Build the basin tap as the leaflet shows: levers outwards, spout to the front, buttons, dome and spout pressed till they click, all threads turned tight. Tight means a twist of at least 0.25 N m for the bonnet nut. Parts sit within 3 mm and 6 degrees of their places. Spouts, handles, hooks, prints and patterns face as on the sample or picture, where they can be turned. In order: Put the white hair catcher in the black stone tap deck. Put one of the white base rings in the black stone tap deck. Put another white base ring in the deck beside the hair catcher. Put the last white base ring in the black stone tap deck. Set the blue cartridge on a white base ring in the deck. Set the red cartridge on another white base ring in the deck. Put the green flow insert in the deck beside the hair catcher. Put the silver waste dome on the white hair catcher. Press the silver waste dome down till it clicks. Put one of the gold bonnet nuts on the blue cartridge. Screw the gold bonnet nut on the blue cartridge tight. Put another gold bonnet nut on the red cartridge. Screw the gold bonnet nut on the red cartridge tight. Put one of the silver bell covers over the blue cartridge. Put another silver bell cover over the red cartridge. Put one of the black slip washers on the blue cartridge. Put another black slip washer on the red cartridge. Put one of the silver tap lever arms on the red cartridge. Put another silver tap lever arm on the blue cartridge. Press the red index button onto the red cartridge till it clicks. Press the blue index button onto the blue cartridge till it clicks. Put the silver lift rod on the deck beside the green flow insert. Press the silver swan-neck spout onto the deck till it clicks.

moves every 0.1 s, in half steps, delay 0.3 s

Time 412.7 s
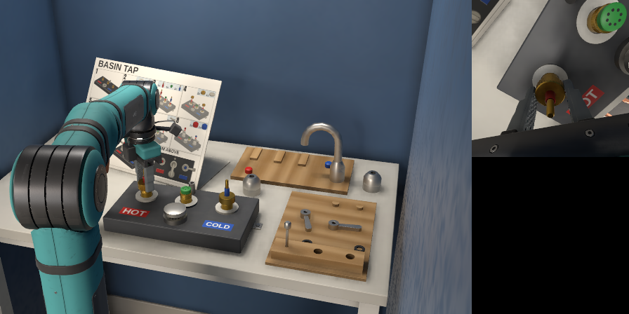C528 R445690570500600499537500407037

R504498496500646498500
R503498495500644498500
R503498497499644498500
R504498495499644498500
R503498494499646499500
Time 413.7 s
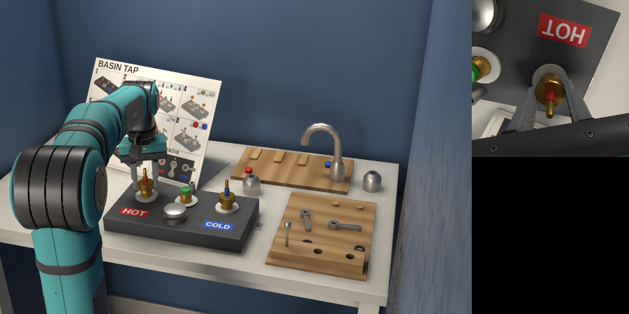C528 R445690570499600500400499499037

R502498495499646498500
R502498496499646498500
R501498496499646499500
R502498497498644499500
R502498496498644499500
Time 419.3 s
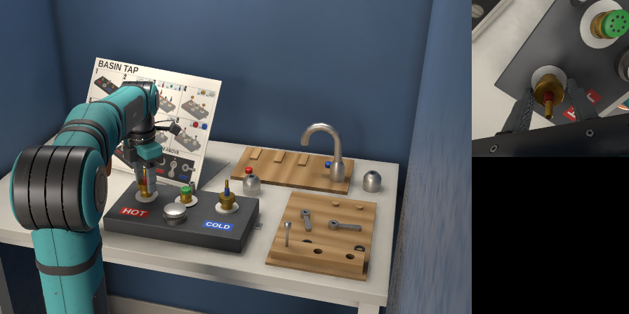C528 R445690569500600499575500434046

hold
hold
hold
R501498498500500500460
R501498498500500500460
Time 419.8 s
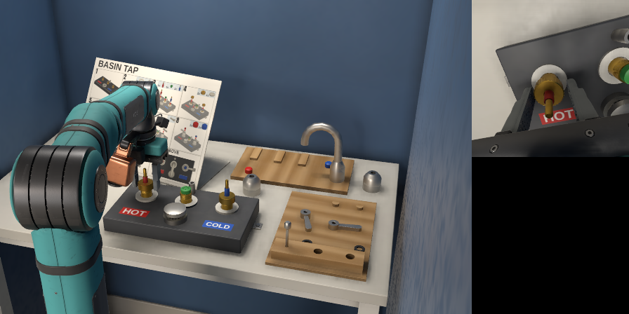C528 R445690569500600499596500473046

R503498497500500500462
hold
R501498498500508500500
R503498497500544500500
R503498497499586498500
R503498497499620498500
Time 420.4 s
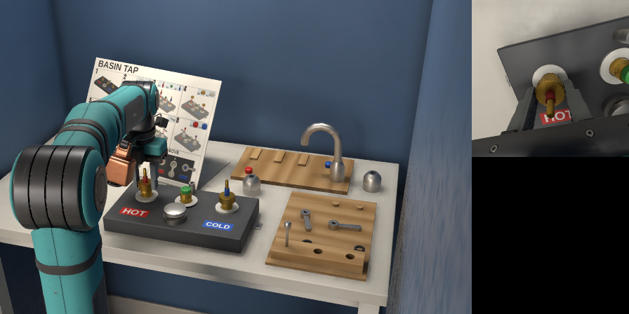C528 R445690569500600499596500472037

R503498496499638498500
R503498498499644498500
R503498497500644497500
R504498498499644497500
R503498497499644497500
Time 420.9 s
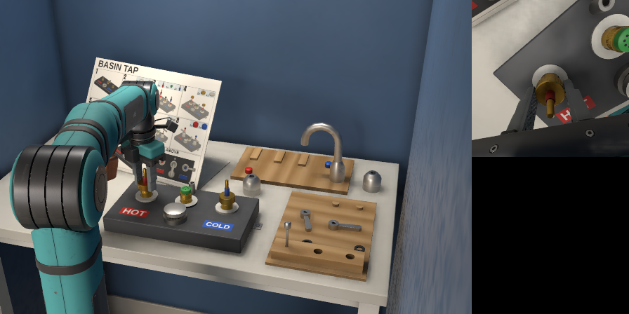C528 R445690569499600499562500422037

R505498497498646498500
R504498496498646498500
R503498495498646498500
R505498496499644498500
R504498495499644498500
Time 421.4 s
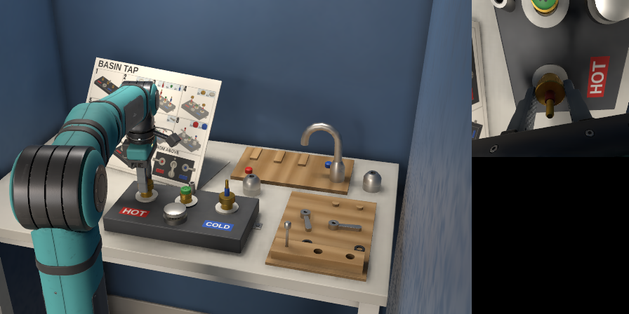C528 R445690570500600500461500408037

R503498494499644499500
R503498495498646499500
R502498494498646499500
R503498495498646500500
R502498494500644500500
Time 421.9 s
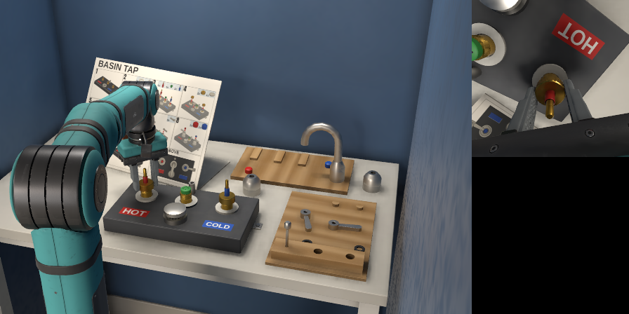C528 R445690570500600500405500470037

R503498495500644498500
R502498495499644498500
R501498494499646498500
R502498496499646499500
R501498496498646499500
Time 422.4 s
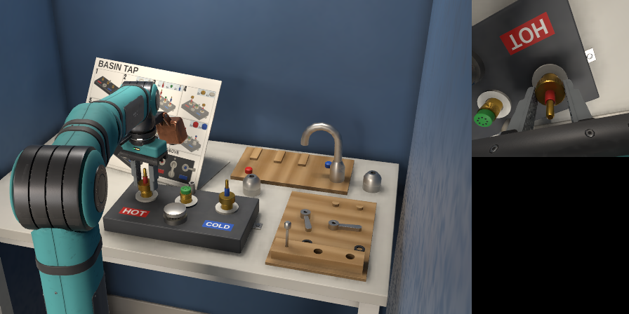C528 R445690570500600500422500562037

R502498496498644499500
R501498496498644500500
R502498496498644500500
R501498496498644498500
R501498497497644499500
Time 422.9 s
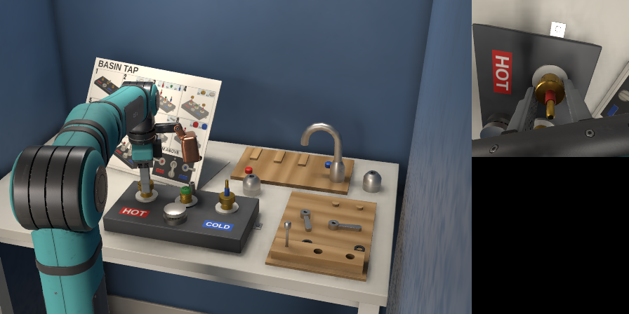C528 R445690570500600500508500600037

R501498497497642499500
R502498496500636500500
R502498497500600500500
R502498496500558500500
hold
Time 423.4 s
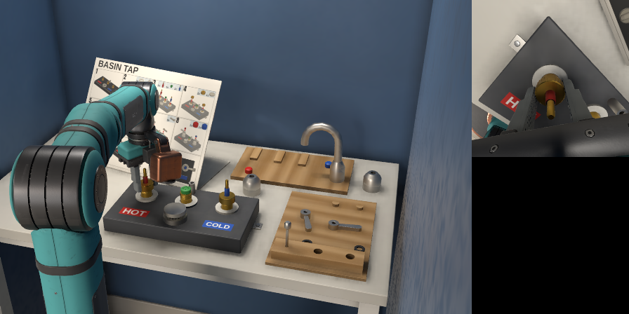C528 R445690569500600500591500542037

hold
hold
hold
R502498498500500500510
R502498498500500500509
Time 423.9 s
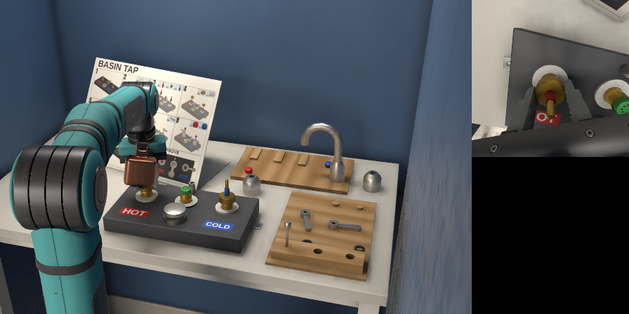C528 R445690569500600500599500517037

hold
R500498498
R500498498500476500500
R500498498500434500500
R500498498500394500500
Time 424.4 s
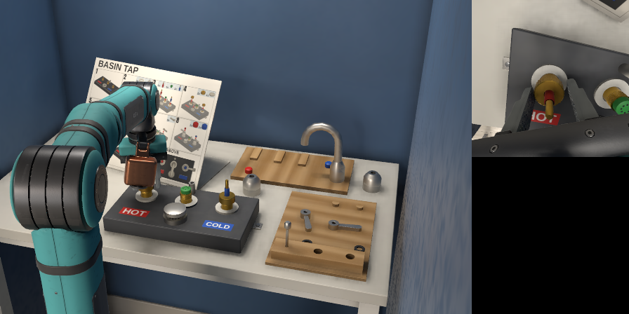C528 R446690569500600500599500517046

R501498498499370502500
R499498497499360502500
R500498497500358500500
R500498497500356500500
R501498497501358502500
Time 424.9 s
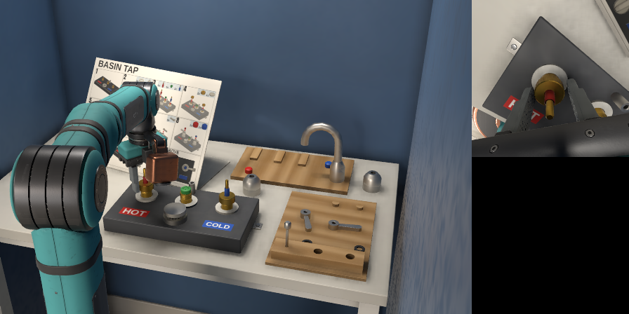C528 R446690569500600499570501572046

R499498498501358502500
R500498498502358502500
R500496498502356500500
R500496498502356500500
R501498498500356500500
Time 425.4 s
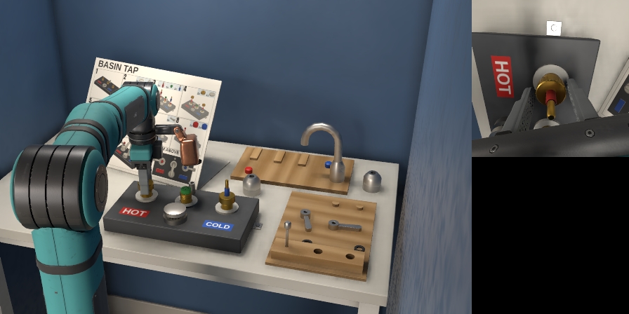C528 R445690569500600499480501598046

R501498498500356500500
R500498497501358501500
R501498497501358502500
R501498497501358502500
R500498498500356502500
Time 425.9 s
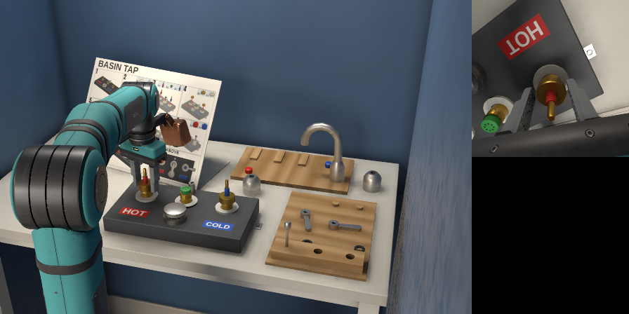C528 R445690569500600499405500530046

R500498498500356502500
R500496498500356502500
R501498498499358502500
R501498498500358500500
R501498499501358501500
